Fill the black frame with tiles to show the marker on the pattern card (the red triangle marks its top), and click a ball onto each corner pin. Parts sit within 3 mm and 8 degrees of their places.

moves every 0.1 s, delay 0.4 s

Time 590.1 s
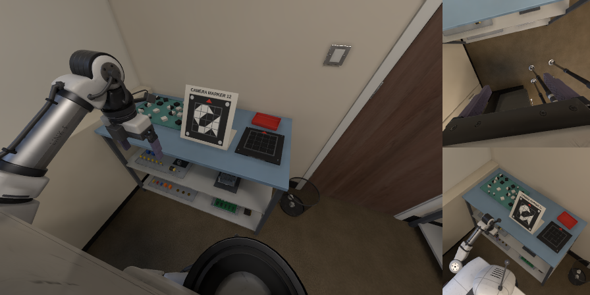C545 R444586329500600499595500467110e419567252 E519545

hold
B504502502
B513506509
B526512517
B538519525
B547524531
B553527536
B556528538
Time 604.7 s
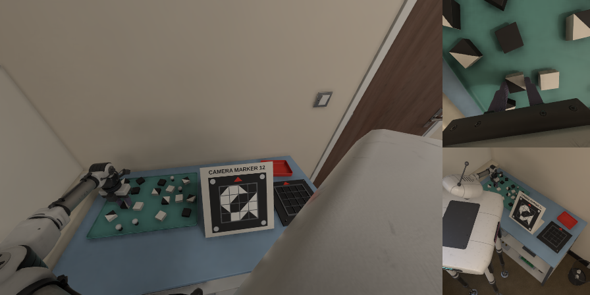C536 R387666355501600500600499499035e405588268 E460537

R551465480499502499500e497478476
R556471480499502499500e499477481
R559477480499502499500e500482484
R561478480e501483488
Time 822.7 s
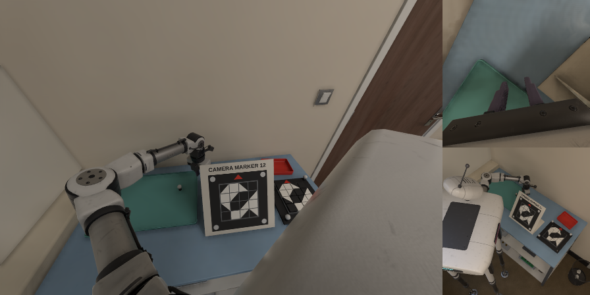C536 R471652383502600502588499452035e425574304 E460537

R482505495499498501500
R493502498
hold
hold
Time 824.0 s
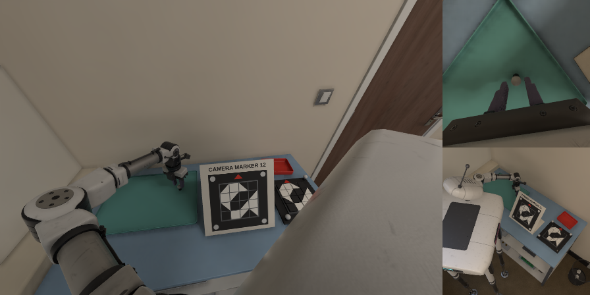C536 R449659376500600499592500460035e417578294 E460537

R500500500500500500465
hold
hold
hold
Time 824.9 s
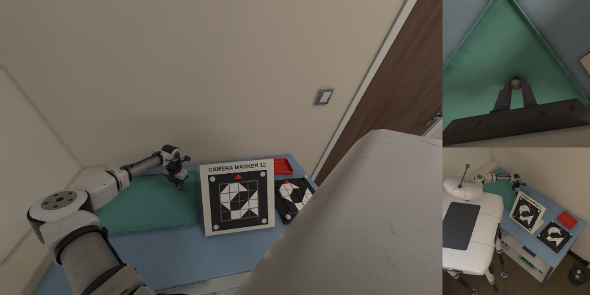C536 R449662376500600499592500460020e417580295 E460537

R503477501e500487499
R513463505500501500500e505479505
R527455510500502500500e511477512
R542458511500503500500e517477518
R552464511500504500500e521481522
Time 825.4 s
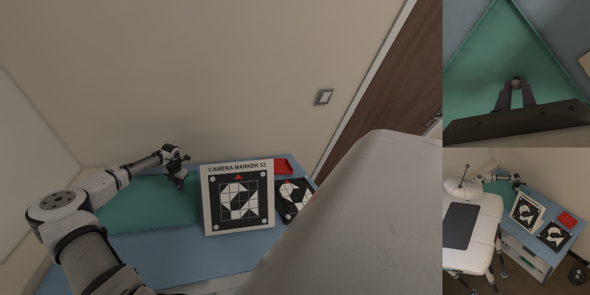C536 R449660376500600499592500460020e417579294 E460537

R558471510500504499500e525486526
R560476509499503499500e528489527
R561480509500503500500e531492528
R562481509500503500500e533493527
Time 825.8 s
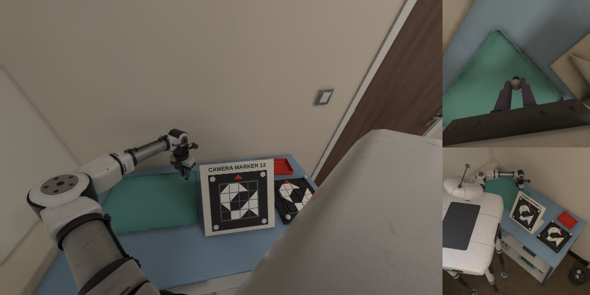C536 R465641380500600499590500456020e423568301 E460537

R563482508500503500500e536493526
R563483506500503500500e538494525
R564484505e540494523
R564485504500502499500e543494522
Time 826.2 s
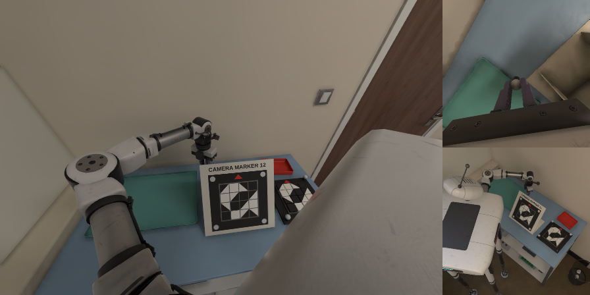C536 R487633383500600499588500453020e433565310 E460537

R564488502e545496520
R565490500501502500500e546499518
R565492497e547498515
R565495493e547499512
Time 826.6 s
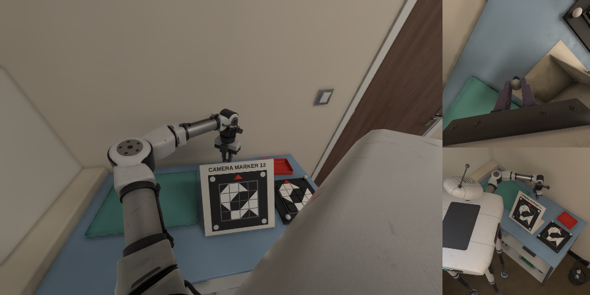C536 R514626386500600499586500450020e449562320 E460537

R564498489e548501510
R564501486500499499500e548503508
R563505483e547506506
R562509479500498500500e546506502
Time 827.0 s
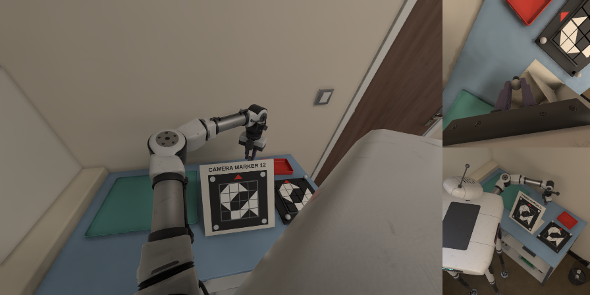C536 R541622385499600499585500448020e469561328 E460537

R559512475500498500500e544506500
R558514472500498500500e542507497
R555517470501497499500e540509497
R554519468501497499500e540511495
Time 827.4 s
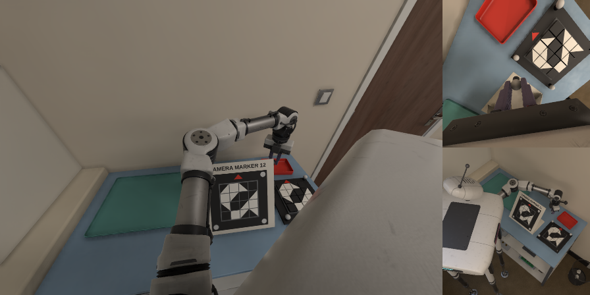C536 R568623379499600499586500449020e489562331 E460537

R552521467500497500500e541512492
R550524465500497500500e540513490
R547529464500497500500e539517489
R544532465500497499500e537519488
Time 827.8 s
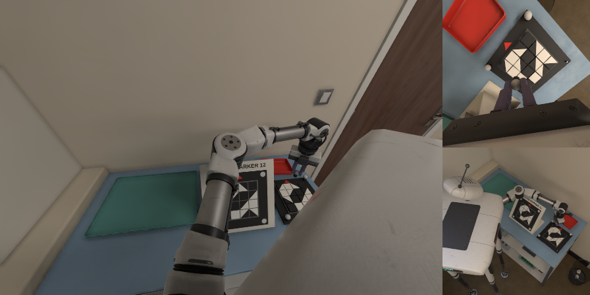C536 R592629366499600499588500452020e508565331 E460537

R539534467500497499500e534518487
R534533470500497500500
R525525477500497500500
R516518485
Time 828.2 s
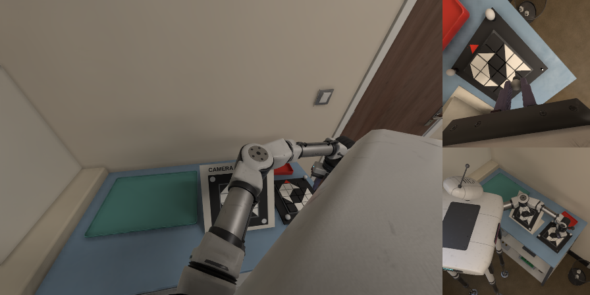C536 R615642350499600499590501457020e529573325 E460537

R507508494
hold
R500499500
hold
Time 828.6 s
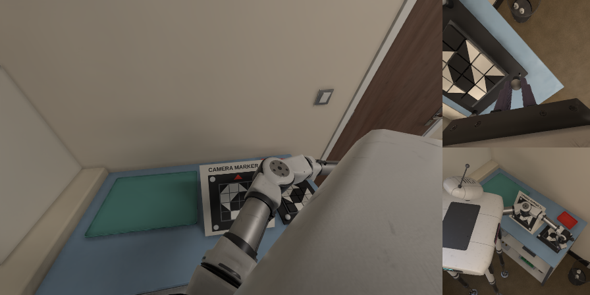C536 R625653340498600499592501460020e538579321 E460537

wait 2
R500505500
R500510500
R500511500
R500509500
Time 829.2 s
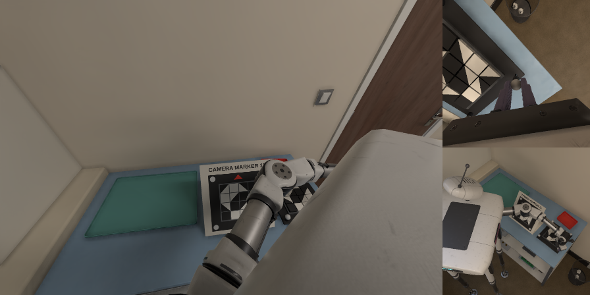C536 R626654339499600499592501460020e540580320 E460537

R500507500
R500505500
hold
R500501500
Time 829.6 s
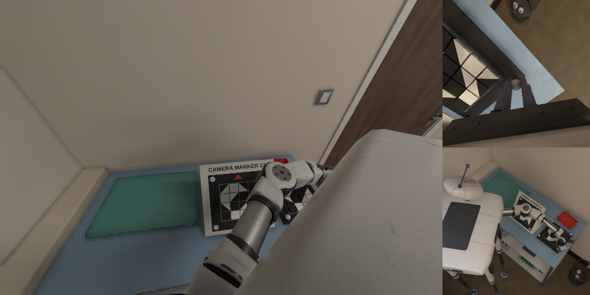C536 R626657339499600499592501460020e540582320 E460537

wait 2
R500503500
R500506500
R500507500
R500506500
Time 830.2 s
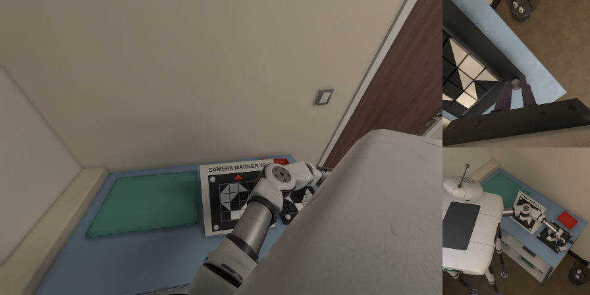C536 R626659339499600499592501460020e540584319 E460537

R500505500
hold
hold
R500501500
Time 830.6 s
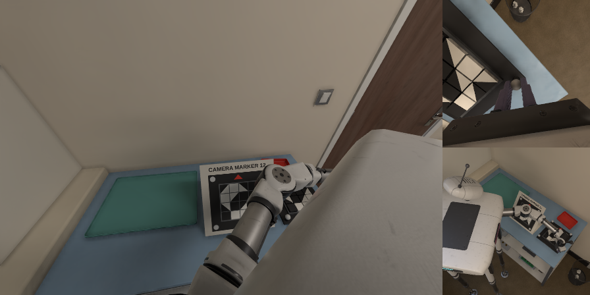C536 R626661339499600499592501460020e540585319 E460537

R500499500e501495501
R500498500
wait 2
R500498500500500500515
hold
